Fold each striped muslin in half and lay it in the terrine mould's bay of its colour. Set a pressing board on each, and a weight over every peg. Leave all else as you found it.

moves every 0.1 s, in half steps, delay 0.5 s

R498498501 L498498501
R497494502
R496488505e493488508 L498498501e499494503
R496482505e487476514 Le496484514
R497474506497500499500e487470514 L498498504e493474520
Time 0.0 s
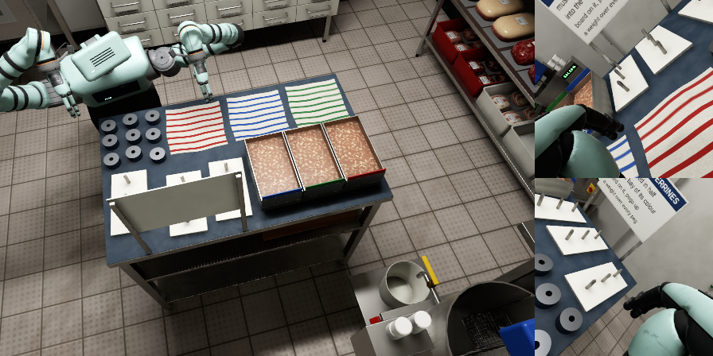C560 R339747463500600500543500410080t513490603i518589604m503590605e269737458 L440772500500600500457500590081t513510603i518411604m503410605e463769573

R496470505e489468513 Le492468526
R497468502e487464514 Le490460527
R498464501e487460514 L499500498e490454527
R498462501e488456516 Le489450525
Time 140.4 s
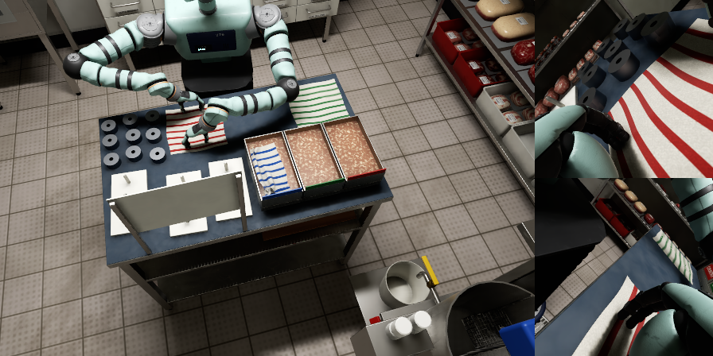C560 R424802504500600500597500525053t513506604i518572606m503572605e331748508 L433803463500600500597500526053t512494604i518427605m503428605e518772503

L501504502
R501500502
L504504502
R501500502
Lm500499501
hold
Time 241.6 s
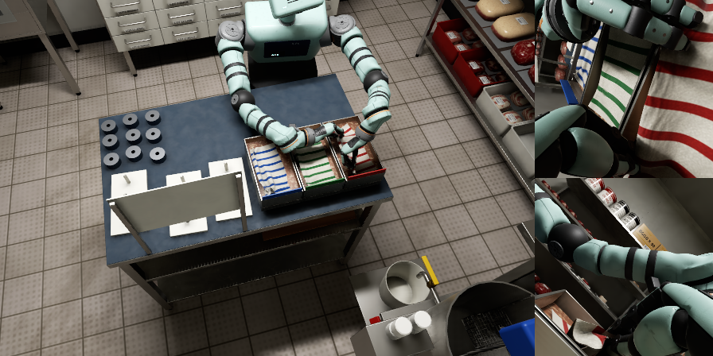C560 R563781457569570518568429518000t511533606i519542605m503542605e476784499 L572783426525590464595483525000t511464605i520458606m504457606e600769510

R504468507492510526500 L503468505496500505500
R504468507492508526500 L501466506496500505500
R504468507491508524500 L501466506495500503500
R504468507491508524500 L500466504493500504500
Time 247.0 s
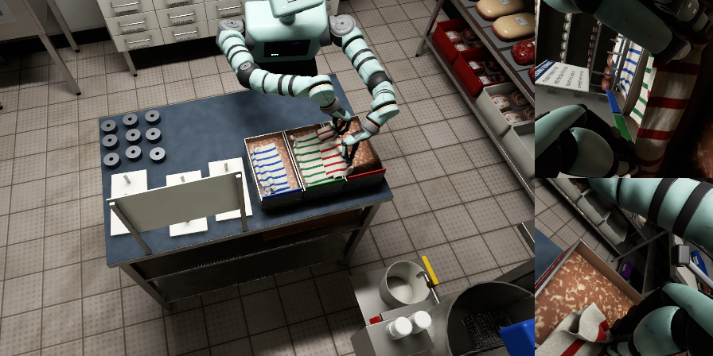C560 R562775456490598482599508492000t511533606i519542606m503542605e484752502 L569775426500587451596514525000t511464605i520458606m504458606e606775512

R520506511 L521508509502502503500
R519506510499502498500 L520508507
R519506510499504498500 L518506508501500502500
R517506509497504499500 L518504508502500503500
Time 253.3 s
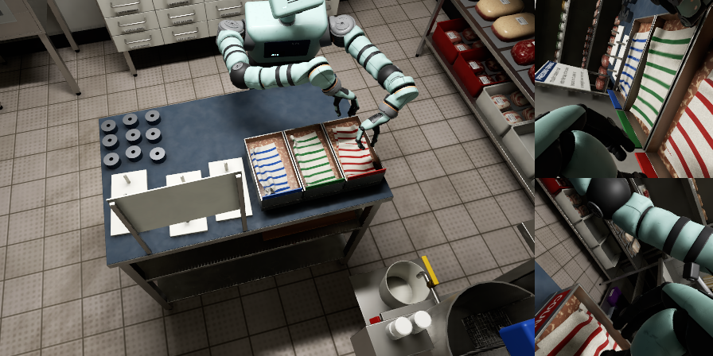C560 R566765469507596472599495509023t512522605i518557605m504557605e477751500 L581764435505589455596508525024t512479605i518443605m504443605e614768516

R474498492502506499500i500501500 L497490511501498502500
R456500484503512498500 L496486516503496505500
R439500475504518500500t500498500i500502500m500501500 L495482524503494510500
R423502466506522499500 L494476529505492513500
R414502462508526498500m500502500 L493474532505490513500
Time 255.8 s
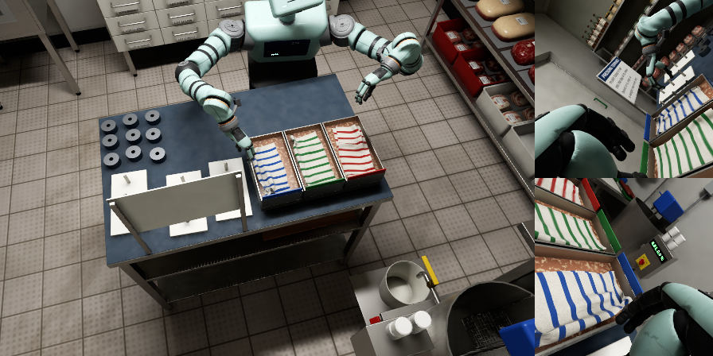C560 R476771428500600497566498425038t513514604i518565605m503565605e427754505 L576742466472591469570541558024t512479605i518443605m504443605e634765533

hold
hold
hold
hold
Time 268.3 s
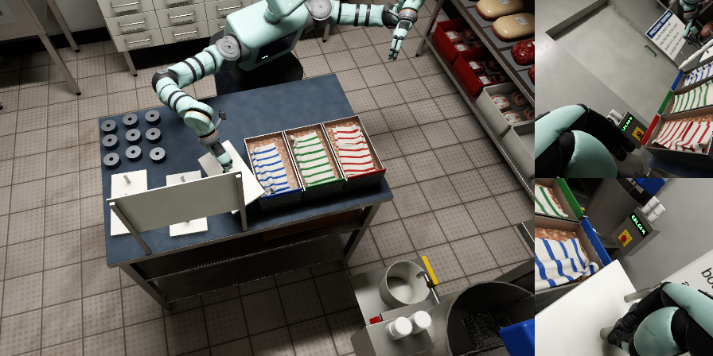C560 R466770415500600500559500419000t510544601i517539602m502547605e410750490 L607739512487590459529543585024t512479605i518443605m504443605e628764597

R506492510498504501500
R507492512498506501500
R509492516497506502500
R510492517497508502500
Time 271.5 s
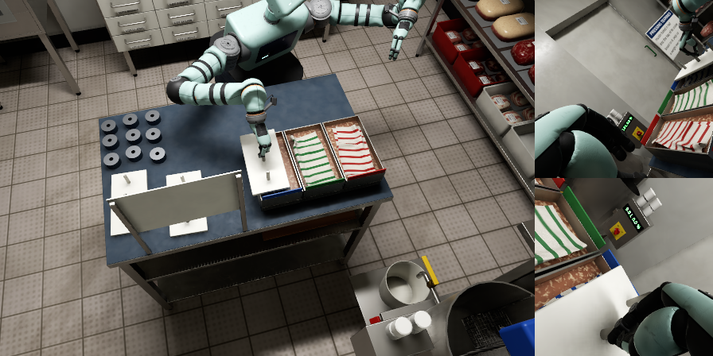C560 R496770432489599494537499407000t510544601i517539602m501546605e424749481 L608740512487590459529543585024t512479605i518443605m504443605e628764598

hold
hold
R499492503
hold
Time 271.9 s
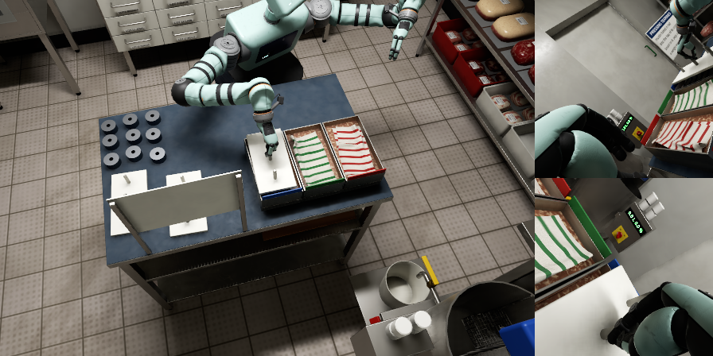C560 R501770433489599494537498407000t510544601i517539602m501546605e429749479 L608740512487590459529543585024t512479605i518443605m504443605e628764598

hold
R499496503498500501500
R499498503
R499498503497498502500
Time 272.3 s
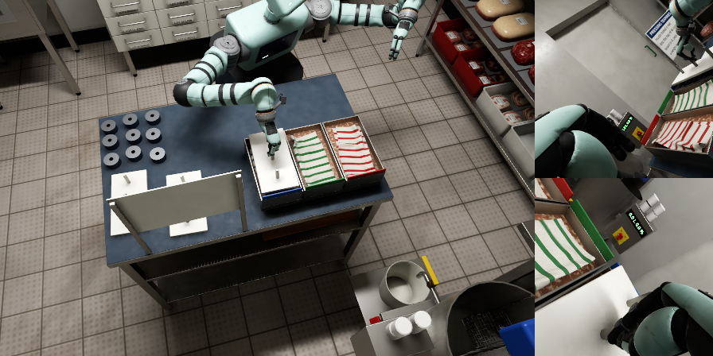C560 R502770433489599494537498407000t510544601i517539602m501546605e430749478 L608740512487590459529544585024t512479605i518443605m504443605e628764598

R499500503498496504500
R499502503498496504500
R499502503498498504500
R499502503498498504500
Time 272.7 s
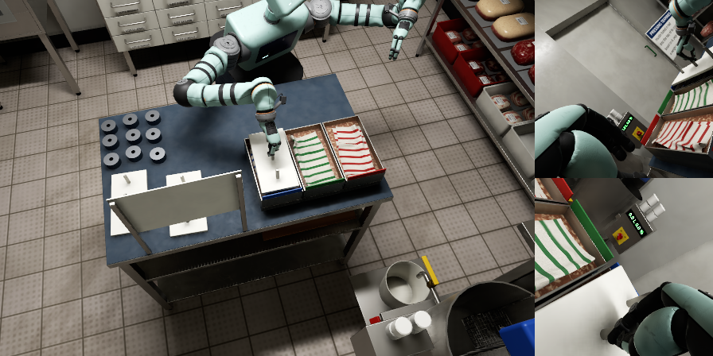C560 R503770433489599494537498407000t510544601i517539602m501546605e430749478 L608740512487590459529544585024t512479605i518443605m504443605e628764598

R499502503498496504500
R499498503497496502500
R499496503
R499496503
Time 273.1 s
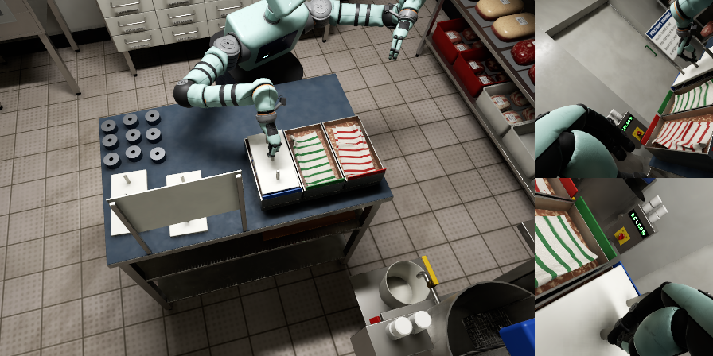C560 R503772433486599492539498408000t510544601i517539602m501546605e430750478 L608740512487590459529544585024t512479605i518443605m504443605e628764598

hold
hold
hold
R499496503
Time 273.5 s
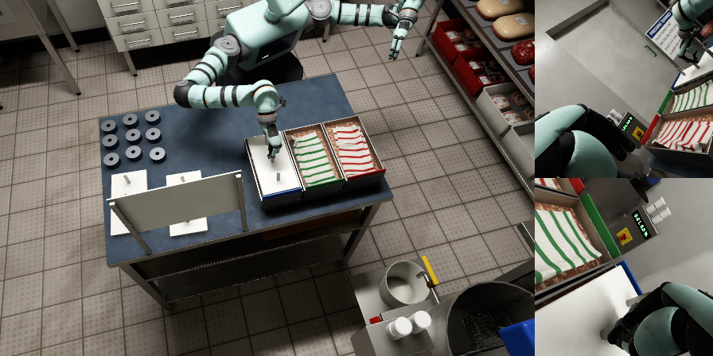C560 R502774433484598490541497409000t510544601i517539602m501546605e430751478 L608740512487590459529544585024t512479605i518443605m504443605e628764598

R499500503
R499502503
R499502503
R499502503
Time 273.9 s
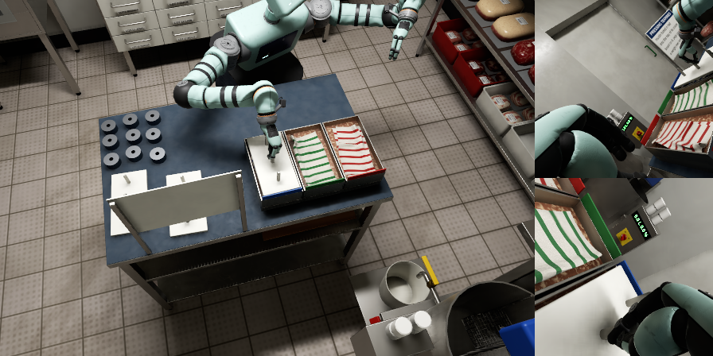C560 R502774432484598490541497409000t510544601i517539602m501546605e430751478 L608740512487590459529544585024t512479605i518443605m504443605e628764598

R499502503
R499502503
R499502503
R499502503
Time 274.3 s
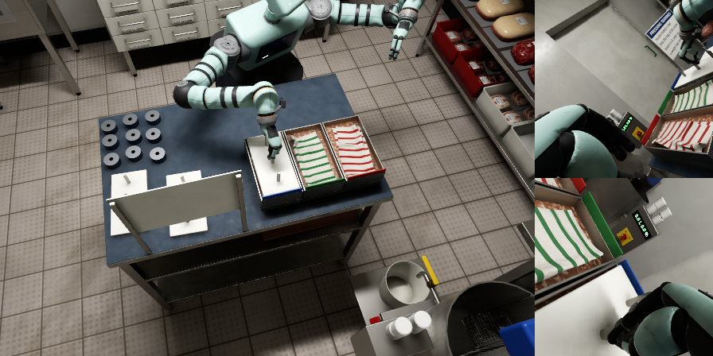C560 R503775432484598490541497409000t510544601i517539602m501546605e429751478 L608740512487590459529544585024t512479605i518443605m504443605e628764598

R499502503
R498502504
R498504504
R499504503
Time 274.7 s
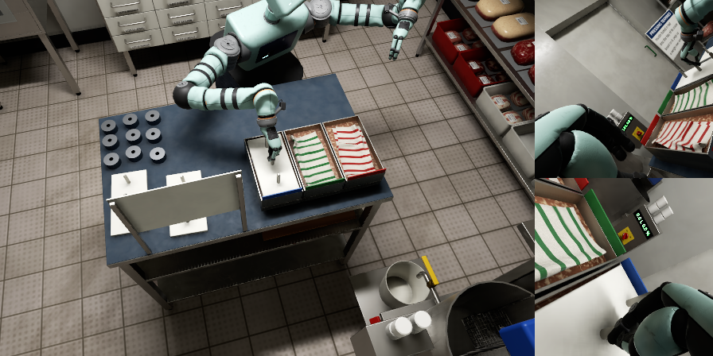C560 R503777432484598490541497409000t510544601i517539602m501546605e429752478 L608740512487590459529544585024t512479605i518443605m504443605e628764598

R499504503
R499504503
R500504500
R499494503
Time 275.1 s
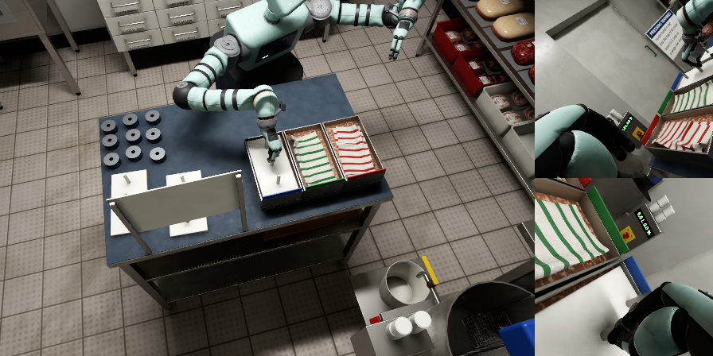C560 R502779432484598490541497409000t510544601i517539602m501546605e428753478 L608740512487590459529544585024t512479605i518443605m504443605e628764598

hold
hold
hold
hold
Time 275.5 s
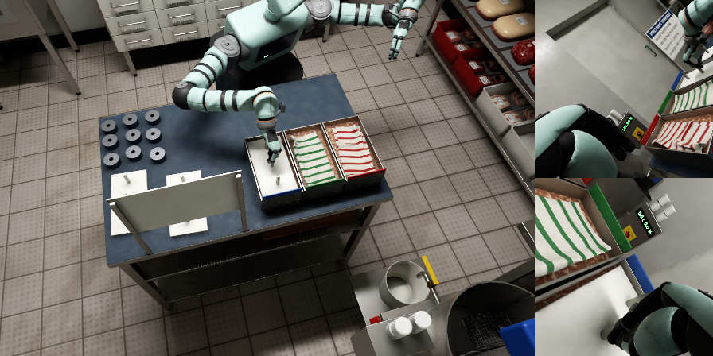C560 R502781432484598489541497409000t510544601i517539602m501546605e428753478 L608739512487590458529544585024t512479605i518443605m504443605e628764598

hold
R500498500t506517491i500491495
Rt505509496i500496498m502493497
R499500503t504491502i501508502m502502499
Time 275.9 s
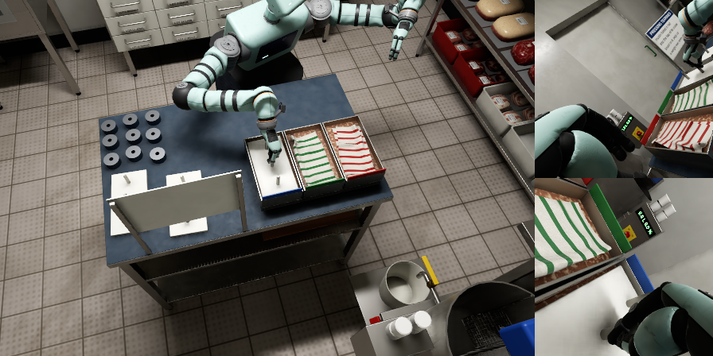C560 R502781432484598490541497409000t510544601i517539602m501546605e428753478 L608740512487590459529543585024t512479605i518443605m504443605e628764597

Rt504480504i501516503m501509500
R498500501501500502500i501517503m501509500
Ri500517502m501507499
R498500497500500500500i500517502
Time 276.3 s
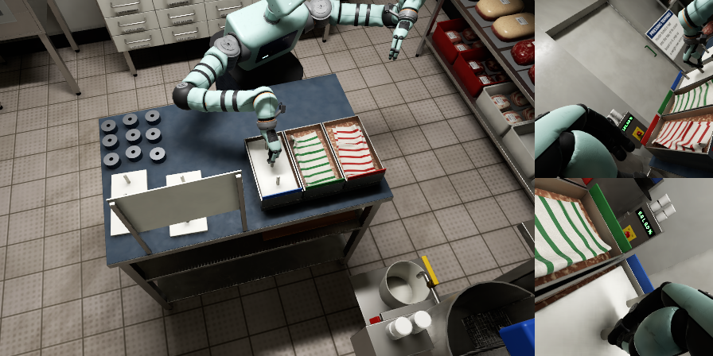C560 R502781432484598490541497409000t509543601i516539602m501546605e428753478 L608739512487590458529544585024t512479605i518443605m504443605e628764598

Ri500517502m502503499
R499500494i500518503m502501500
Rt500497499i499520502m503502500
Rt500496500i499523502m503503500
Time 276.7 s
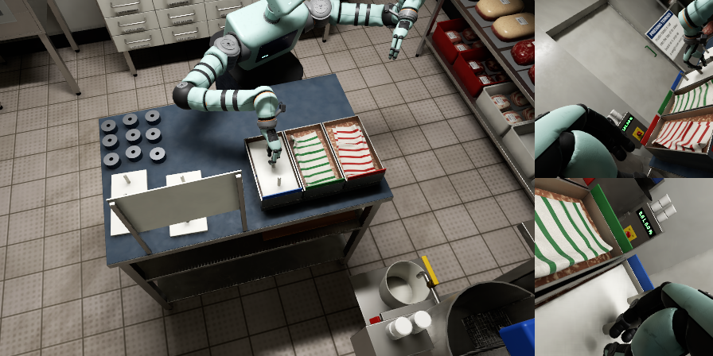C560 R502781433484598490541497409013t513525605i518547603m502556605e429753478 L608739513487590458529544585024t512479605i518443605m504443605e628764597

Ri499524502
Ri498525501m504502500
Rt500497500i498527501m504503501
Rt500497500i497529500m504504501
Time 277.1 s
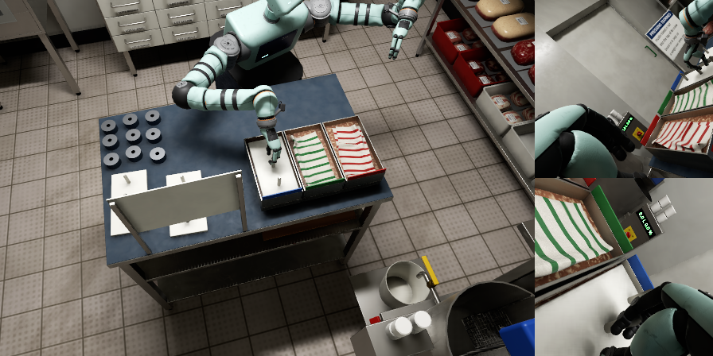C560 R502780434484598489541497409017t513524605i518550603m502558605e428753478 L608739513487590458529544585024t512479605i518443605m504443605e628764597

Ri497530499m505503500
Ri497531499
Ri496532498
Ri496532498
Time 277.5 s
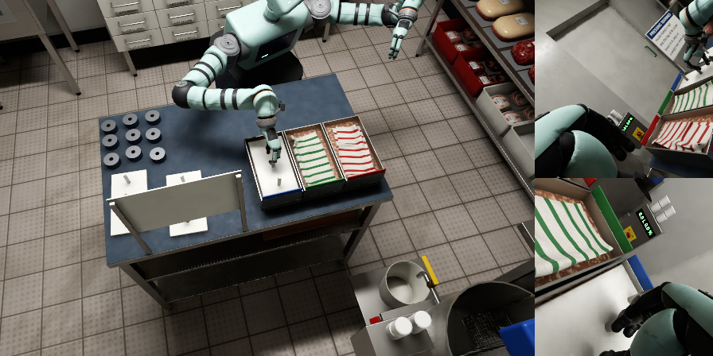C560 R502780434484598489541497409024t513520605i518553604m502561605e428753478 L608739513487590458529544585024t512479605i518443605m504443605e628764597

Rt500498500i495534497m506502500
Rt500497500i495537496m506503500
Rt500497500i494536495
Rm507502500
Rt500497500i493535495
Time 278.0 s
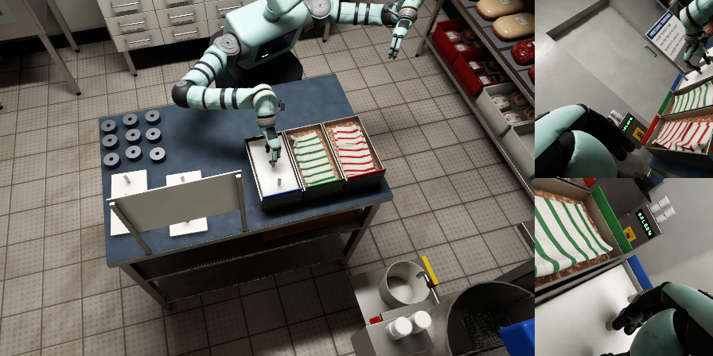C560 R502780434484598489541496409030t513517605i518556605m502564605e428753478 L607739513487590458529544585024t512479605i518443605m504443605e628765597

hold
Rt500496500i492536495
Rm508501499
Rt500495499i491536494
hold
Rt501494500i490536494
Rm508500500
Rt502492500i489538493m509502499
Rt502490500i488540492m509504499
Rt502489500m510504499
Rt503488500i487540492m510504500
Rt503487500m510504500
Rt504487500i486540492
Rt504486500i486541491m511504499
Rt504486500i485541491m511505500
Rt505485500
Ri484541491
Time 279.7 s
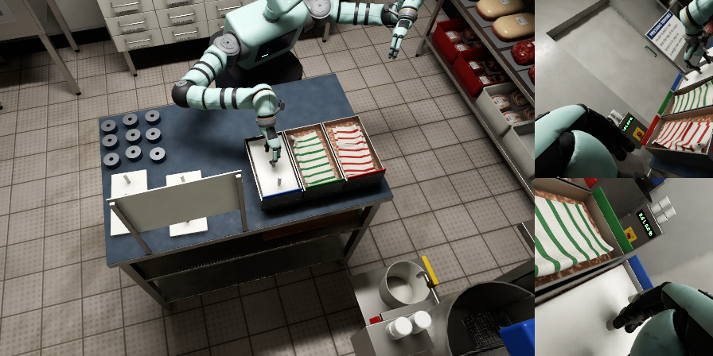C560 R502780434484598489542497409037t511513605i518558605m503567605e428753478 L608739513487590458529544585024t512479605i518443605m504443605e628765597

Rt506485499m512505499
Ri483541491
Rt507485498i483541490
hold
Rt507483498i482543489m513507499
Rt507481498i481544488m514509498
Rt508480498
Rt509481498i480544488m513504498
Rt513480497i483548487m499500500
Rt516482497i486550488m491498501
Ri488550489m490497502
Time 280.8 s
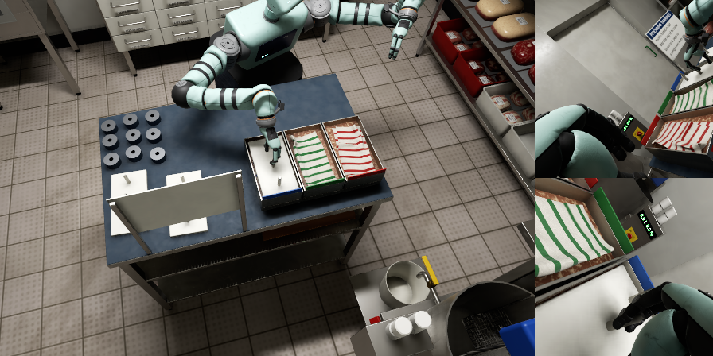C560 R502780434484598489543497410041t511511604i518557605m504573606e428753478 L608739513487590458529544585024t512479605i518443605m504443605e628765597

Rt515484496i489551489m493497501
Rt516485496i491551489m496499500
Rt514487496i492551489m498499500
Rt510488497i494551490m498498500
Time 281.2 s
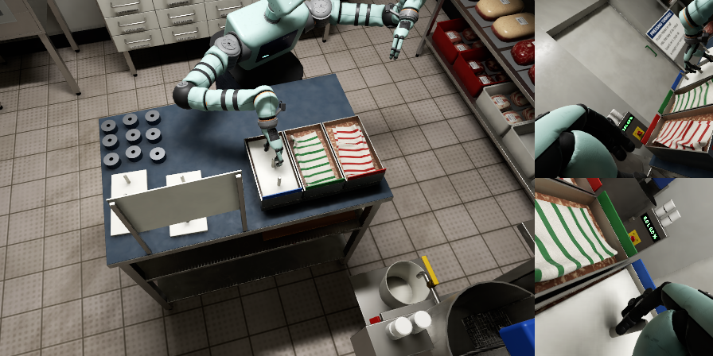C560 R504781434485598490545498411048t506504604i513554604m512576604e428754478 L608739513487590458528544585024t512479605i518443605m504443605e628764597

Rt508490499i500534499m499500500
R498500492t505498500i503521501
R501500495t504500500i503517501
R505500497t504501500
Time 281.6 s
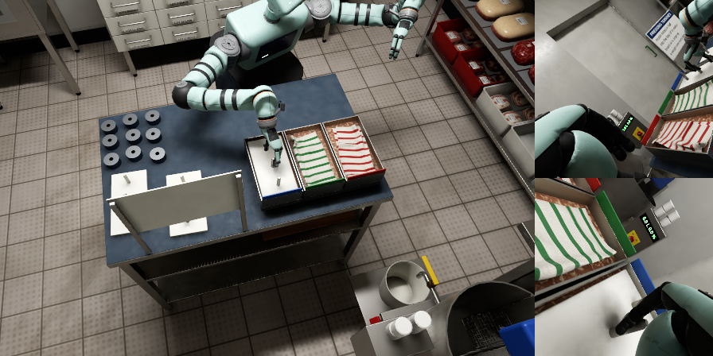C560 R503780434485598490545498411048t508504604i513554604m504575605e428753478 L608739513487590458529544585024t512479605i518443605m504443605e628764597

R506498506t501504501i501497500m500499500
R506494510t501515499i501488499m500494499
R507492508t500502500i501500500m500496500
R507494505t500498500
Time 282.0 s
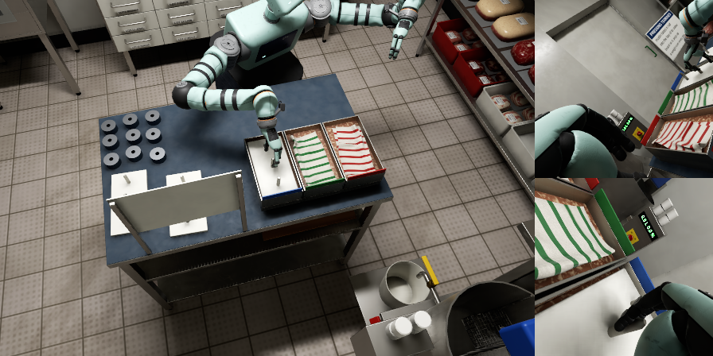C560 R503781433484598490542497410055t512505604i516570605m503575605e429753478 L608740512487590459529544585024t512479605i518443605m504443605e628764597

R508498502
hold
hold
hold
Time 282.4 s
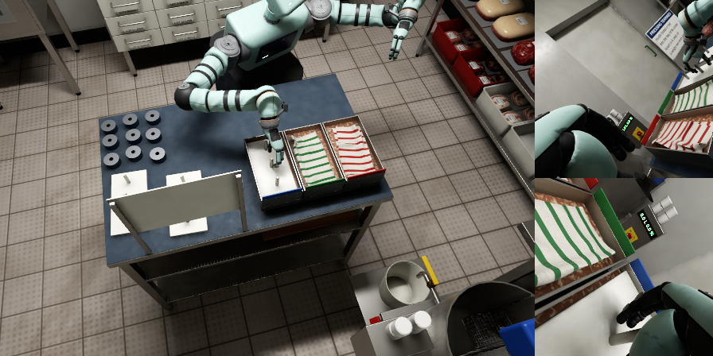C560 R505781434484598490541497409042t513513604i517564605m503572605e430753477 L608739512487590458529544585024t512479605i518443605m504443605e628764597

hold
hold
hold
R498498501
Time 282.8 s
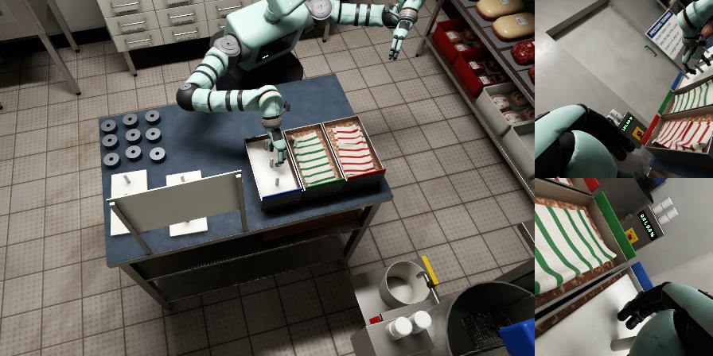C560 R506781434484598490541497409049t513509605i518570605m503571605e432753477 L608740512487590459529544585024t512479605i518443605m504443605e628764597

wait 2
R498492501
R498488501
R499482503
R499474503
R498468501
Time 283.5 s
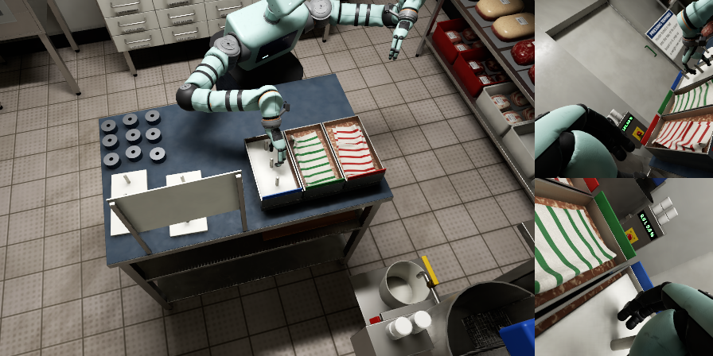C560 R506781434484598490541497409049t513509605i518570605m503571605e432753477 L608739512487590459529544585024t512479605i518443605m504443605e628764598

R497466502t500499500i500501500
R489466497502500496500
R479470491505500493500t500497500i500503500m500502500
R463474484506500487500i500502500
